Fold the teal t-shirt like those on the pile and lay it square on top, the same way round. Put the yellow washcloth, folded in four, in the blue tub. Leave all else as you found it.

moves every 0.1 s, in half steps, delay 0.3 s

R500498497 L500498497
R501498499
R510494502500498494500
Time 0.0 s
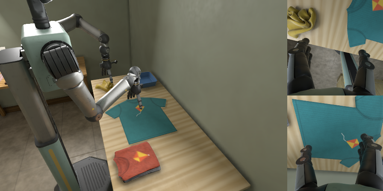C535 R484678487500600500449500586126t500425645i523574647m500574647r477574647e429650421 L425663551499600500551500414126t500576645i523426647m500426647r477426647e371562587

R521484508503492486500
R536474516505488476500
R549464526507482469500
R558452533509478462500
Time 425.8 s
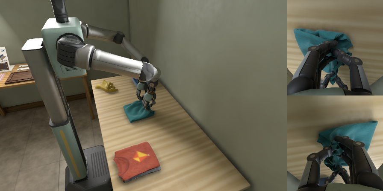C535 R507702500488599505407490465002t500493643i523507645m500513647r477504644e498593435 L495702532493599488594510533000t500503641i523498644m500485648r477497644e449591578

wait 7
L500500500
R503504503 L503504503
R507510505499500501500 L505510506501500501500
R510518507497500500500 L512518510
R512524510 L517524512503500500500
R515528510497500500500 L517526512503500500500
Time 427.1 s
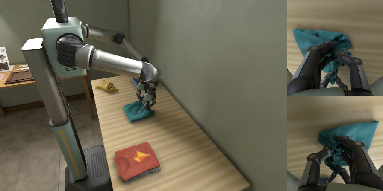C535 R508703501487599505407490465002t500493643i523507645m500513647r477504644e498593437 L496703532493599488594511534000t500503641i523498644m500485648r477497644e450591577

R514530509496500498500 L512528510503502500500
R511526506 L510526510503500500500
R507524505499500499500 L508524509503500500500
R504518504499500499500 L504520504503500500500
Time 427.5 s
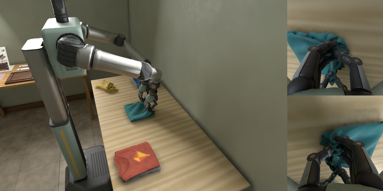C535 R512710503487599502407489465002t500493643i523507645m500513647r477504644e496597445 L500709535492599490594511533000t500503641i523498644m500485648r477497644e451595571

R503512503 L503514503
hold
R497500500
hold
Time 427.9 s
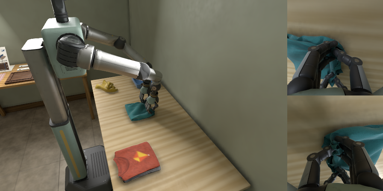C535 R514714504488599501407489465002t500493643i523507645m500513647r477504644e493599449 L501714536492599491594511534000t500503641i523498644m500485648r477497644e452598566

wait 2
R499498499
hold
R499498499t500508496m500490496 Lt500495498i500499500r500501500
R501498499t500502499i500501500m500493497r500503501 L501498501t500502501i500496501m500508497r500497501
R503498500t500494502i500505502m500499499r500508502 L503498503t500509503i500491502m500503498r500492502
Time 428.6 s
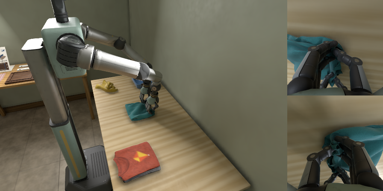C535 R514714504488599502407489465002t500493643i523507645m500513647r477504644e493600450 L502714536492599491594511534000t500503641i523498644m500485648r477497644e452598566

R503498500t500489502i500509502m500503499r500512502 L501498501t500515504i500487503m500498499r500488503
R503498500499500499500t500491502i500506502m500501499r500508502 L501498501t500511504i500491503m500501499r500492502
R503498500t500489501i500506501m500504500r500507501 L503498500t500511502i500493501m500498499r500493501
R504498502t500496500i500502500m500502500r500503500 L503498500t500504501i500497500m500499500r500497500
R504498502t500495500i500505500m500505500r500505500 L503498503t500505500i500495500m500495500r500495500
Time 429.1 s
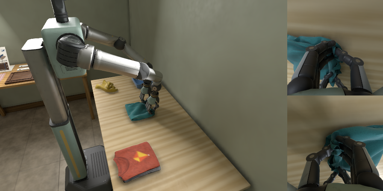C535 R515714505488599501407489465010t500487644i523513646m500514647r477512646e493600451 L503714537492599491594511534009t500512644i523488646m500486647r477488646e452598565

R503498500t500498500i500503500m500503500r500503500 L503498503t500501499i500498500m500498500r500498500
R503496500t500495500i500506500m500505500r500506500 L503496503t500504499i500496500m500495500r500495500
R503496500t500497500i500503500m500503500r500503500 L501496501t500502500i500498500m500498500r500498500
R504496502t500495500i500505500m500505500r500505500 L504496502t500505500i500495500m500495500r500495500
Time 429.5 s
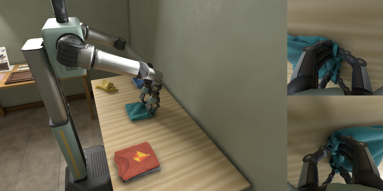C535 R516714505489599501407490465020t500480645i523518647m500518646r477518646e492600452 L504714537492599491594511534018t500519645i523483647m500483647r477483647e453598563

R501496501t500497500i500502500m500502500r500502500 Lt500503500i500498500m500498500r500498500
R501496501t500495500i500505500m500505500r500505500 L501496501t500505500i500495500m500495500r500495500
R503496500t500497500i500502500m500502500r500503500 L501496501t500502500i500498500m500498500r500498500
R503496500t500495500i500505500m500505500r500505500 L501494501t500505500i500495500m500495500r500495500
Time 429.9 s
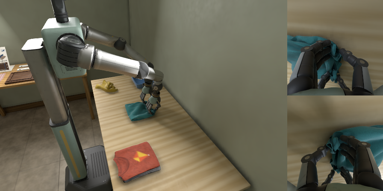C535 R517714506489599501407490465029t500476645i523523647m500523647r477523646e492599454 L505714538492599491594511534025t500522645i523479647m500479647r477479647e453598562

R501494501t500498500i500502500m500502500r500502500 L501494501t500502500i500498500m500498500r500498500
R501494501t500495500i500505500m500505500r500505500 L501494501t500505500i500495500m500495500r500495500
R501494499t500497500i500502500m500502500r500502500 L501494501t500502500i500498500m500498500r500498500
R501494499t500495500i500505500m500505500r500505500 L501494501t500505500i500495500m500495500r500495500
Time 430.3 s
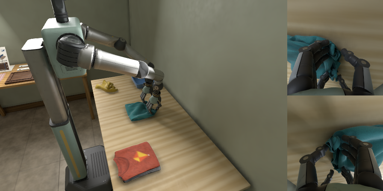C535 R519714506489599501407490465037t500472645i523527647m500527647r477527646e492599455 L506714538492599491594511534033t500526645i523475647m500475647r477475647e453598561

R500492500t500498500i500502500m500502500r500502500 L501494501t500502500i500498500m500498500r500498500
R500492500t500495500i500505500m500505500r500505500 L501492501t500505500i500495500m500495500r500495500
R500492500t500497500i500502500m500502500r500502500 Lt500502500i500498500m500498500r500498500
R500494500t500494500i500505500m500505500r500505500 L499492501t500505500i500495500m500496500r500496500
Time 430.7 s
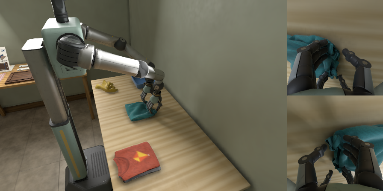C535 R520713506489599501407490465045t500468645i523531647m500531647r477531646e492599455 L507713538492599491594511534041t500530645i523471647m500471647r477471647e454597561

R500492500t500498500i500502500m500502500r500502500 L500492500t500502500i500498500m500498500r500498500
R501492499t500495500i500505500m500505500r500505500 L501490501t500505500i500495500m500495500r500495500
R500492500t500494500i500506500m500506500r500506500 Lt500508500i500493500m500493500r500493500
Lt500508500i500493500m500493500r500493500
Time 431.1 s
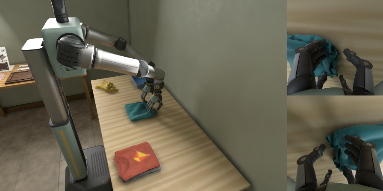C535 R520712507489599501407490465053t500464645i523534647m500534647r477535646e492598456 L508712539492599491594511534048t500533645i523467647m500468647r477468647e454597560

Lm500495500
R497498497
hold
hold
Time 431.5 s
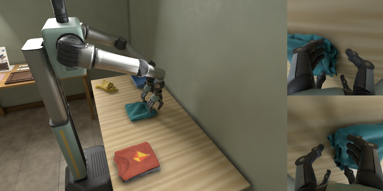C535 R521711507489599501407490465063t500459645i523540647m500540647r477540646e492598456 L509711539492599491594511534061t500540645i523461647m500461647r477461647e454596560

hold
R496498496 L494496497
hold
hold
R496496498
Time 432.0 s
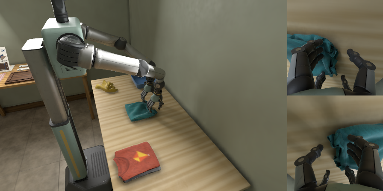C535 R521711507489599501407490465065t500458645i523540647m500540647r477541646e492598456 L508711539492599491594511534065t500542645i523460647m500460647r477460647e454596561

hold
R494498497t500499500i500501500m500501500r500501500 L494498500
R489500494 L489498494503500500500
R483502488499502499500 L484500485t500499500i500501500m500501500r500501500
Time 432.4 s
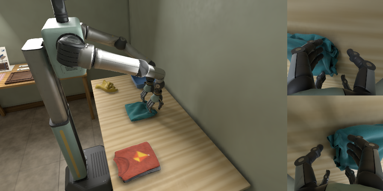C535 R521711506489599501407490465065t500458645i523540647m500540647r477541646e492598455 L508711539492599491594511534065t500542645i523460647m500460647r477460647e454596561

R482506487497502497500t500499500i500501500m500501500r500501500 L482506481504500499500t500496500i500502500m500502500r500502500
R485512490497500497500 L484512485506500497500t500499500i500501500m500501500r500501500
R489518494 L488518490t500496500i500502500m500502500r500502500
R493522498 L493522498t500501500i500501500m500501500r500500499
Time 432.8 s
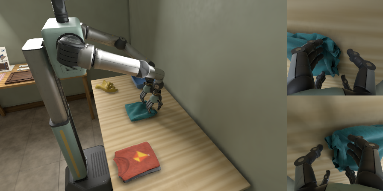C535 R519712505490599500406490466066t500457645i523541647m500541647r477541646e493598452 L506712536492599494594510534063t500541645i523460647m500460647r477460647e454597561

R497520500 L497522500t500501500
R497516500 L497518500t500501500r500499500
R499508499 L497508500
hold
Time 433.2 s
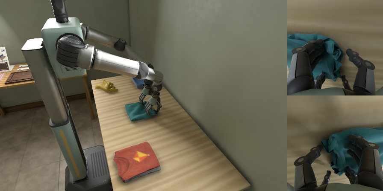C535 R517716504490600499407491466067t500457645i523541647m500541647r477542646e491601454 L505716535493600495594509534061t500540645i523461647m500461647r477461646e453600559

L496500498i500499500
hold
hold
Lm500499500
Ri500501499 Lr500501501
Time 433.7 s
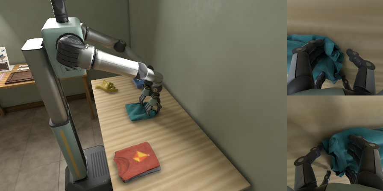C535 R518718504490600499407491466067t500457645i523542647m500542647r477542646e491602455 L505718535493600495594509534061t500540645i523461647m500461647r477461646e453601557

hold
Li500500499
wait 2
R497500500 L497500500r500500499
R497504500i500500501 L497504500
R496508498 L496506498i500500501
R497508497
R497506497
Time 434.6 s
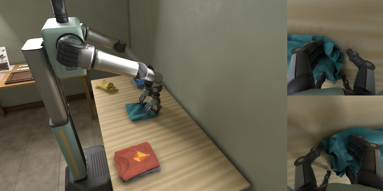C535 R518718504490600499407491466067t500457645i523543646m500542647r477542646e490602455 L505718535493600495594509534062t500540645i523461646m500461647r477461647e453601557

R496506498i500499500 L497502500m500500499r500499500
Rt500499500
hold
Rt500498500 L497502500r500499501
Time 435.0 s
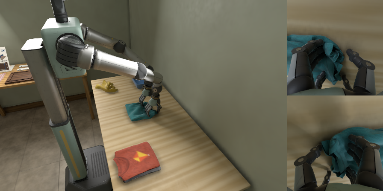C535 R518719504490600499406491466067t500457645i523543647m500542647r477542646e490603456 L505718535493600495594509534061t500540645i523461647m500461646r477461646e453601556

Lm500500501
hold
Ri500499500
Rt500502500i500496500m500497500r500497500 L497504500500500503500t500498500i500503500m500503500r500503500
R494506497t500504500i500498500m500498500r500498500 L496504501498500507500t500496500i500502500m500502500r500502500
R494506497500500503500t500509500i500496500m500495500r500496500 L496504501498500507500t500499500i500501500m500501500r500501500
R493504495t500516499i500493500m500492500r500493500 L494504500498500504500t500496500i500504500m500504500r500504500
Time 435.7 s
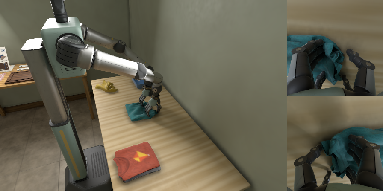C535 R518719504491600499406491466067t500457645i523542646m500542646r477542646e490603456 L505718535492600495594509534061t500540645i523461647m500461646r477461647e453602555

R492504497498500504500t500518497i500491499m500490499r500491499 L490506498498500504500t500495500i500505500m500505500r500505500
R492506497t500517497i500490499m500490499r500490499 L490504498497500506500i500505500
R493504498t500514497i500489499m500489499r500490499 L487504498498500507500t500495500i500505500m500505500r500505500
R494502497499500501500t500511498i500490499m500489499r500491499 L486504497498500507500i500505500m500505500r500505500
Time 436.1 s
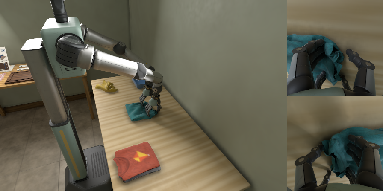C535 R517719504489599499407490466055t500465644i523538646m500538646r477537646e489603457 L505718535489599493593513534057t500539645i523464647m500463646r477463647e454603550

R496504496498500504500t500509498i500490499m500490499r500491499 L486504497498500507500t500492500i500505500m500505500r500505500
R494504497t500507499i500492499m500490499r500492499 L483504497497500508500t500489500i500505500m500505500r500505500
R496504498499500501500t500507499i500492499m500491499r500493499 Lt500488500i500505500m500505500r500505500
R497504497499500501500i500493500m500492500r500494500 L482502495495500507500t500489500i500505500m500505500r500505500
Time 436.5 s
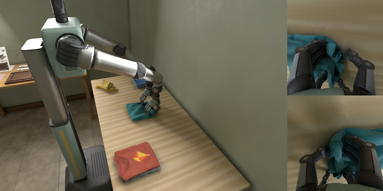C535 R516719504487599498407487466030t500481641i523527645m500528645r477527645e488604459 L506718535486599493593516534051t500538645i523469647m500469646r477467647e454604545

R494504497500500503500t500505500i500494500m500492500r500494500 L483502497497500508500t500489500i500505500m500505500r500507500
R494504497500500503500t500505500i500494500m500492500r500494500 L486500497498500507500t500496500i500506500m500505500r500505500
R494504497499500501500t500505499m500492499r500494499 L486500497497500506500t500496500i500506500m500505500r500505500
R496504498499500501500t500505499i500494500m500492499r500494499 L489500500497500506500t500496501i500506500m500505500r500505500
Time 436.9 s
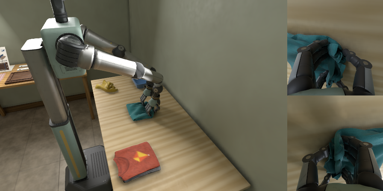C535 R516719504484599497407484466017t500487640i523520645m500522645r477520645e487604461 L505718535483598491592519534035t500527645i523475647m500474646r477473647e453606539

R496504498498500504500t500505498i500494499m500492498r500495499 L489502500i500506500m500504500r500508500
R494504497t500505499m500492499r500495499 L490502498498500504500t500496501i500506500m500505500r500505500
R494504497499500501500t500505499i500495499m500492498 L487502498497500506500t500495500i500506500m500505500r500506500
R495504494499500501500i500495499r500496499 Lt500495500i500506499m500505500r500506499
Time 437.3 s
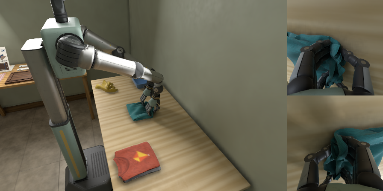C535 R515719503481598496408481466010t500491640i523516645m500519645r477515645e484605466 L504718535479597490592523533025t500522645i523481647m500480646r477478647e453607537

Rm500492498 Lt500495500m500505500r500506499
R494504497500500500500t500505498i500495499r500496499 Lt500495500m500505500r500506500
Lt500497500i500501500m500501500r500503500
Rm500492498 Lt500494498i500504499m500503499r500504499
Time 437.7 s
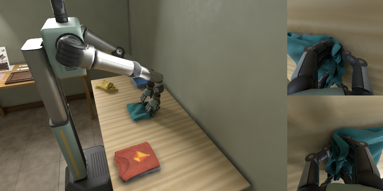C535 R515719503479598495408478467007t500492640i523514645m500517645r477512644e482606468 L503718535477597489591525533015t500518645i523487647m500485647r477483647e452607537

Lt500487495i500507498m500507498r500508497
Lt500483493i500509497m500509497r500510496
hold
R496504496 Li500505498m500508497r500509497
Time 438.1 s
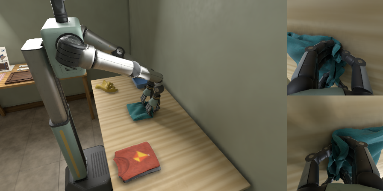C535 R515719504479598495408478467006t500493640i523513645m500516645r477512644e481606469 L503718534477597489591525533010t500515645i523490646m500487647r477485647e452607537

Lt500489495i500503499
Lt500490496i500502500r500507498
Lt500491496i500501500m500507497
Lt500492496m500507498r500506498
Lt500493497i500499500
